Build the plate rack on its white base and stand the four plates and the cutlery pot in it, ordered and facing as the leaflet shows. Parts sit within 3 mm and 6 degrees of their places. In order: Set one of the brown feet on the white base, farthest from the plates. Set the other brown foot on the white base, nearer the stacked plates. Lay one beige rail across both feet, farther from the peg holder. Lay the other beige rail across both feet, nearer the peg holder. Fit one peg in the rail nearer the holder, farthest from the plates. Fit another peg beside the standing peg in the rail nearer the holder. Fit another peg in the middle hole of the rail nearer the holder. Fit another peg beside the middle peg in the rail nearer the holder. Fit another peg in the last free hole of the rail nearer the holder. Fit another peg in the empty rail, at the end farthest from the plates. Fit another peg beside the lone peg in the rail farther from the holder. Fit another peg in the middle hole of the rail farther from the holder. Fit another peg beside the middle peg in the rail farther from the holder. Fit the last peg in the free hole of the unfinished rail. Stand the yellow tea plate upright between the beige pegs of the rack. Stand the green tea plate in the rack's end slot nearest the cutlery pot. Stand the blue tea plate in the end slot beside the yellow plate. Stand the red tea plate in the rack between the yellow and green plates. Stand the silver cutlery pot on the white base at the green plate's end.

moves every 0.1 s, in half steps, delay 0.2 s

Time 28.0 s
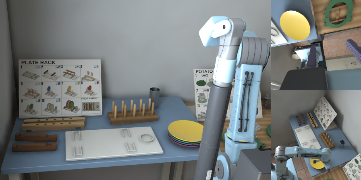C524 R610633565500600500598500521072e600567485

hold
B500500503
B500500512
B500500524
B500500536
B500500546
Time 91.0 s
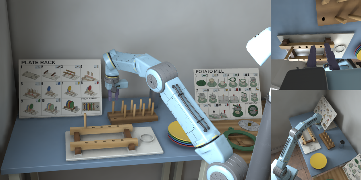C524 R489664581500600499592500539021e536604515

R539538537
R516538514
R503524505
hold
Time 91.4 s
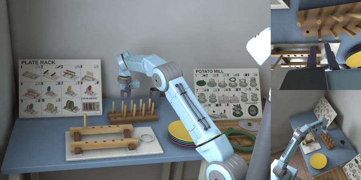C524 R498671590499600500592501539021e539606520

hold
hold
R500514500
R502530499499500498500
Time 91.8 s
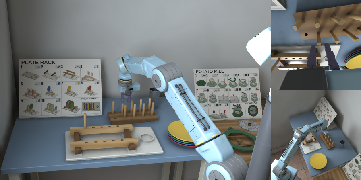C524 R498672590500600500592500539021e539606520

R502542499
R503546498
R504538500
R504530500
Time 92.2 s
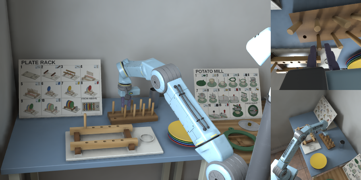C524 R499680590500600500592500539021e538608521

R503514501
hold
hold
R500500500500500500479
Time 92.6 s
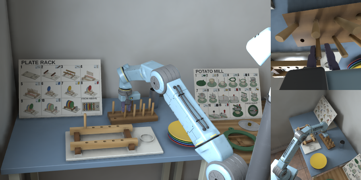C524 R499684590500600500592500539021e538609522

hold
hold
hold
hold
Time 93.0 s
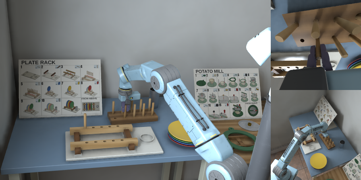C524 R499684590500600500592500539011e538609522

hold
R500486500
R500464500
R492446491
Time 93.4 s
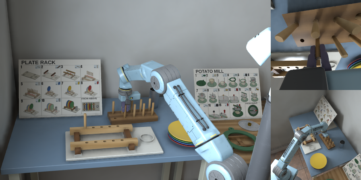C524 R499683590500600500592500539010e538609522

R476440473
R458450451
R441466431
R431478423
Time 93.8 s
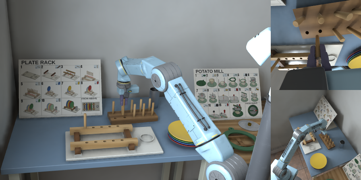C524 R494671584500600500592500539010e538604516

R430480421
R433480422
R432480420
R429486419
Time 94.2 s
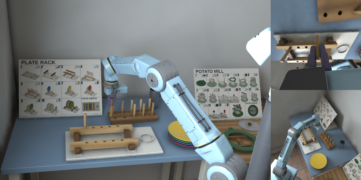C524 R480666566500600500592500539010e532600506

R431494423
R448510443
R471530468
R490532487498500501500
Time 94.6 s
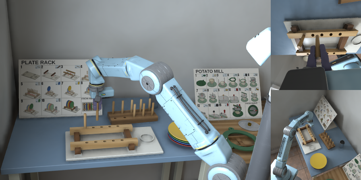C524 R465666549501600500592500539010e526600497

R498516497
hold
hold
hold
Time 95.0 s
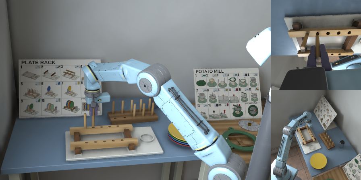C524 R464670548500600499592500539010e525601497

R501504502
R500510504
R500512504
R500510504
R501510502
R500510500
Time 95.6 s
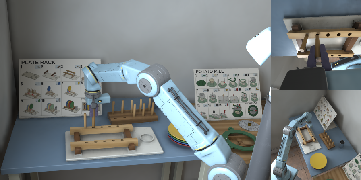C524 R464672549500600499592500539010e525602498

R500510500
R498512501
R500512500
R500510500
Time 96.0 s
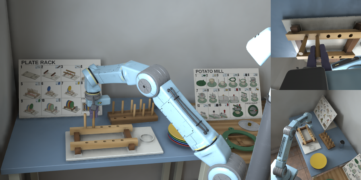C524 R464674549500600499592500539010e524602498

R502510499
R503510498
R505508497
hold
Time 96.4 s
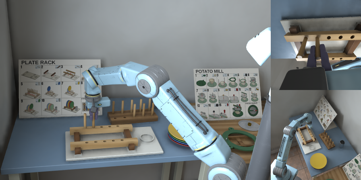C524 R464676549500600499592500539010e524602498

hold
R500500500500500500500
hold
hold
hold
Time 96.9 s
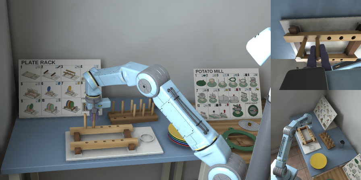C524 R465677549499600500592501539010e524602498

R500500500500500500514
R500500500500500500511
hold
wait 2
R500488500499500498500
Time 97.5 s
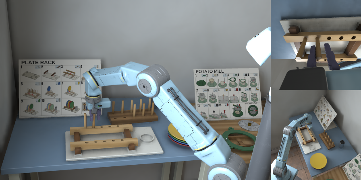C524 R465677549499600500592501539021e524602498

R499470498498500497500
R503446501
R508426505
R524434523
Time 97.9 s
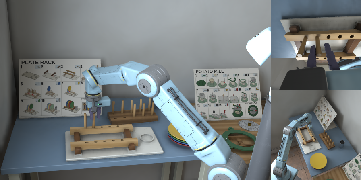C524 R465670549501600499592500539021e525601497

R548464548
R565492563
R569502566
R570506567
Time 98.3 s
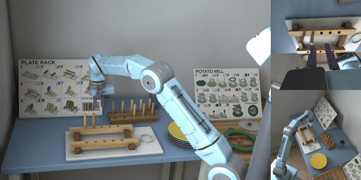C524 R472661556501600499592500539021e531598501

R570508567
R570508567
R570508567
R569508566
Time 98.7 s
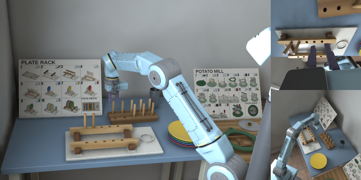C524 R489662573500600499592500540021e537598509

R570508567
R565514563
R559524557
R541534540
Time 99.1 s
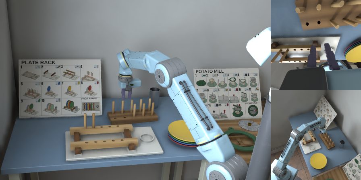C524 R504665588500600499592500539021e544601518

R523538521
R506530506
hold
R500502500
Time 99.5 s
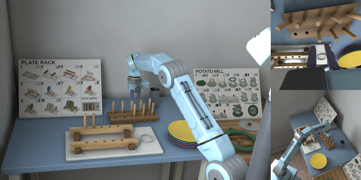C524 R510672594500600499592500539021e545604523

hold
hold
R502514499503500501500
R503538498
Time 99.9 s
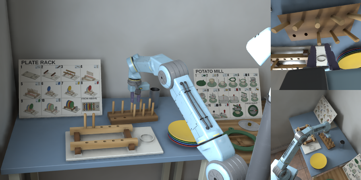C524 R510672594500600499592500539021e545604523

R503552498
R506552501
R506534501
R503516501
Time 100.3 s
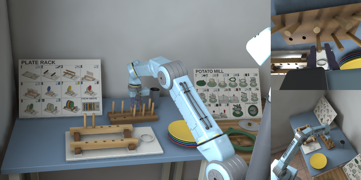C524 R511683593500600500592500539021e545605523

hold
R500500500500500500479
hold
hold
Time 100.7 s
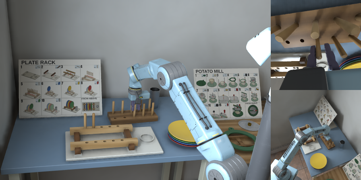C524 R511684594500600500592500539019e545606524

hold
hold
hold
hold
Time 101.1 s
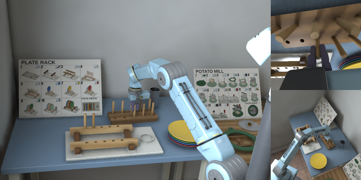C524 R511684594500600500592500539010e545606524

R500486500
R500466500
R495450491
R483442480
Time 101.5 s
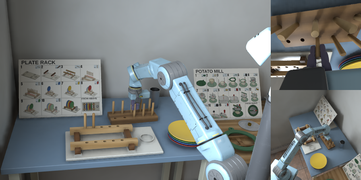C524 R511679593500600500592500539010e545605523

R465450463
R448468443
R436480431
R434482428
